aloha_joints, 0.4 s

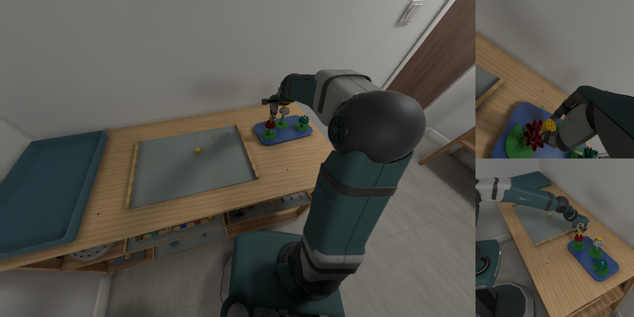R joints -7 17 98 28 0, 640 82 140, 0 0 -100, 99 11 0, 9, tips 15 31 124, 15 63 125, 7 45 63. Torso joints 492. Camera 14 181 615, 60 6 -80, 10 -99 0
[-0.114, 0.304, 1.714, 0.482, 0.003, 0.09, 0.015, 0.031, 0.124, 0.015, 0.063, 0.125, 0.007, 0.045, 0.063, 0.492]

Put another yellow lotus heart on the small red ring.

[-0.112, 0.305, 1.721, 0.473, 0.001, 0.00, 0.016, 0.042, 0.121, 0.017, 0.050, 0.121, 0.006, 0.045, 0.063, 0.492]
